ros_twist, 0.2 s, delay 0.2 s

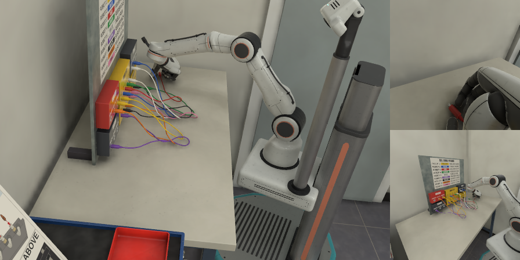R 770 -193 -2, 45 -20 -87, -40 -92 0, 13, tips 25 42 155, 25 91 156, 9 62 105, -14 57 94, -30 55 85. Base. Camera -102 1474 918, 30 -78 -55, -90 -42 11

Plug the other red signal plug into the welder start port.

twist: {linear: {x: -0.003, y: 0.000, z: -0.004}, angular: {x: 0.00, y: 0.00, z: 0.00}}
gripper: {position: 0.007}
thumb: {thumb_x: -0.002, thumb_y: 0.023, thumb_z: 0.000}
index: {index_x: 0.004, index_y: -0.025, index_z: -0.001}
middle: {middle_x: 0.000, middle_y: 0.000, middle_z: 0.000}
ring: {ring_x: 0.000, ring_y: 0.000, ring_z: 0.000}
little: {little_x: 0.000, little_y: 0.000, little_z: 0.000}
cmd_vel: {linear: {x: 0.000, y: 0.000}, angular: {z: 0.00}}
